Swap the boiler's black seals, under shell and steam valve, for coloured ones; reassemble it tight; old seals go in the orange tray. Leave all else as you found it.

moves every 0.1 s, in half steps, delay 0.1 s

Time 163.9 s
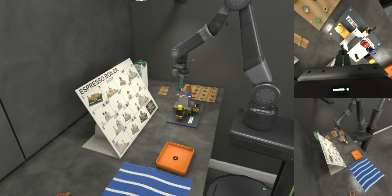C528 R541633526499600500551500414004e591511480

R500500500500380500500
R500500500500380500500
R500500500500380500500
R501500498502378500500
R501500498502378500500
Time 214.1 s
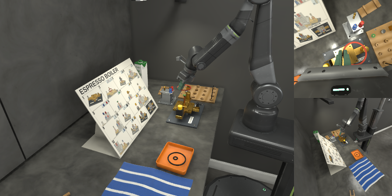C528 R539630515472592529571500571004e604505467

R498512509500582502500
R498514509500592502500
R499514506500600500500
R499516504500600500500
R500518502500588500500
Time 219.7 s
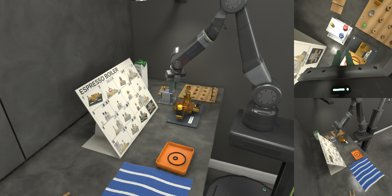C528 R532637532494597522597500526025e585513479

R479496560483416488529
R480500564484412483500
R485504557486420485500
R490508544491438486500
R495504524496464493500
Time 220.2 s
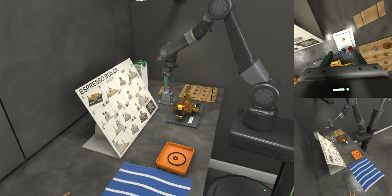C528 R526637548496600502554500584076e578521493

hold
R502498500
hold
hold
hold
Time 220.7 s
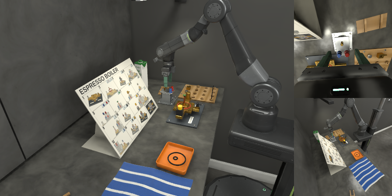C528 R525638551499600500540500592076e576524496

hold
hold
hold
R501498496
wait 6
R500520500
R500542500500498498500
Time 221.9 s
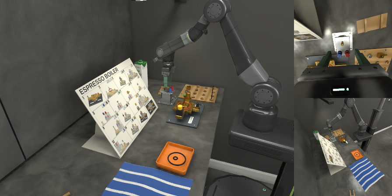C528 R525639551499600500540500592076e575524496

R500554500
R500552498
R501550498
R501544498
R502526500
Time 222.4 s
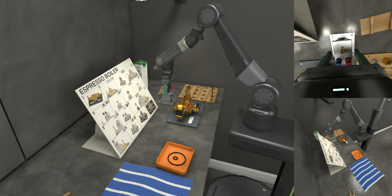C528 R525652551501600500539500592076e570529500

hold
hold
R501498498500500502460
R501498498500500500460
R502498500500500500460
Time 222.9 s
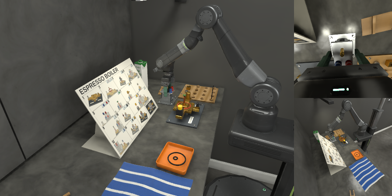C528 R525654551500600500539500592076e568531501

hold
hold
R502500500502500500460
R500498498500500500490
R500498498500500500490
R502498500502500500490
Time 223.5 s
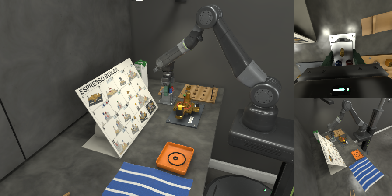C528 R525654551500600499539500592058e568531501

R502498500
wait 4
R502458500
R502414500
R501382498
R501374496
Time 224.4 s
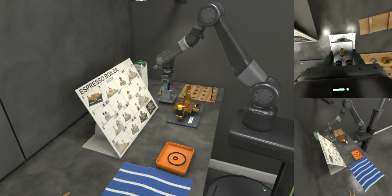C528 R525646551500600500539500592058e572527498

R508382482
R520398462
R539436431
R554470405
R561490391
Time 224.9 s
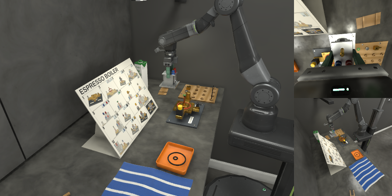C528 R529620543500600500539499592058e586514486

R561494391
R558500396
R552512408
R535540438
R517566469
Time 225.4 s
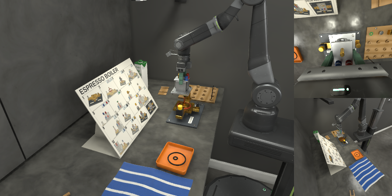C528 R544620516500600501539499592058e602506470

R506574490
R503564497
R502536500
R502510500
hold
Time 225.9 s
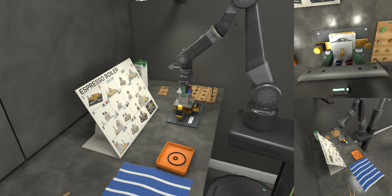C528 R546637512500600500539500592058e594509473

hold
hold
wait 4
R502500500
R502504500
R502506500
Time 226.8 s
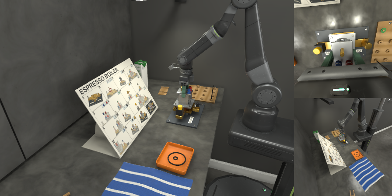C528 R546637512500600500539500592058e593509473

R500504500
R498502500
hold
R505496497
R511496495
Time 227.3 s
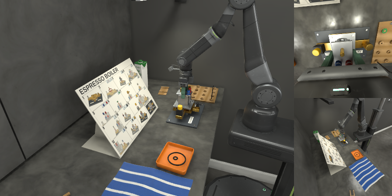C528 R546639512500600500539500592058e592509474

R508496498
R500496502
R499496504
R501496504
R500496498
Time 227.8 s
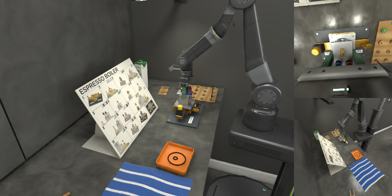C528 R547639512500600500539500592058e592509474

R498496490
R500496492
R502498501
R503500505
R502502501
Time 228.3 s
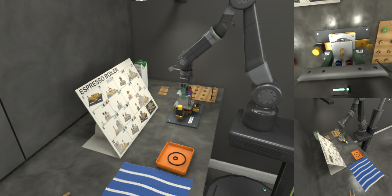C528 R546639512500600500539500592058e592509474

R502504500
R502504500
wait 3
R502502500500500500518
hold
hold
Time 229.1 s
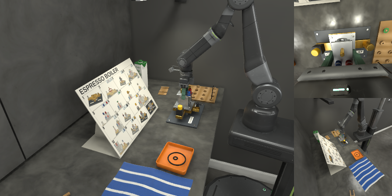C528 R546641512500600500539500592058e591510475

hold
hold
hold
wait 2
R502460500
R502422500
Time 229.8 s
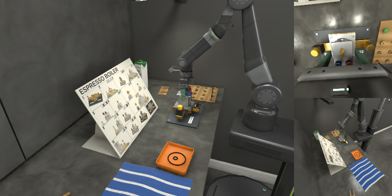C528 R546641512500600500539500592076e590510475

R506412501500502502500
R512430506500508500460
R534458523499530496460
R561484541497552495460
R580500553495566495500
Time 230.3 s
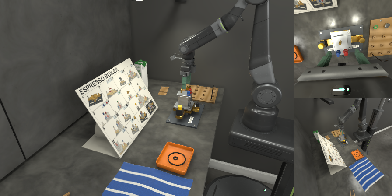C528 R550624514501600500548500588076e604505470

R586506560495572495460
R591516563494576493471
R595528564494580493500
R598536565493582496500
R598536567493584497500
